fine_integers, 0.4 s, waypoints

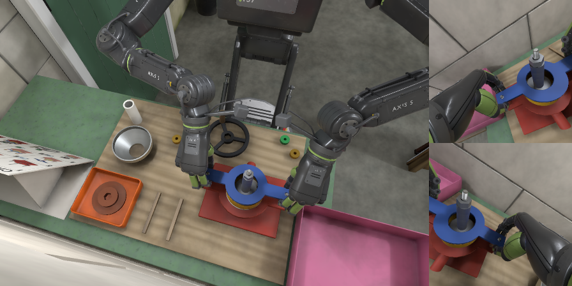R 552 -39 142, 1 17 -99, 100 -1 1, 25, tips 15 26 124, 24 66 125, 7 66 125, -10 43 56, -22 42 51. L 554 161 144, 1 -16 -99, -100 0 -1, 25, tips 16 -25 124, 24 -66 125, 6 -65 125, -10 -43 56, -22 -41 51. Base. Camera 778 65 787, -43 -15 -89, -27 96 -3
55174,-3891,14231,-21435,-21318,-1893,2517,1483,2591,12390,2357,6619,12491,653,6596,12502,-1001,4304,5555,-2176,4181,5076,55377,16117,14442,21430,-21382,1815,2522,1573,-2522,12424,2388,-6557,12512,582,-6531,12517,-992,-4281,5573,-2169,-4138,5089,0,0,0

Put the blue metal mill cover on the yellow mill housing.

55194,-3869,13221,-21435,-21321,-1900,1054,1629,4031,12020,2292,6085,12341,600,5857,12240,-1034,4248,5566,-2135,4180,5072,55457,16124,13454,21451,-21358,1820,1051,1805,-4132,12019,2248,-5969,12327,546,-5550,12135,-1024,-4224,5583,-2129,-4138,5086,-7,-7,0
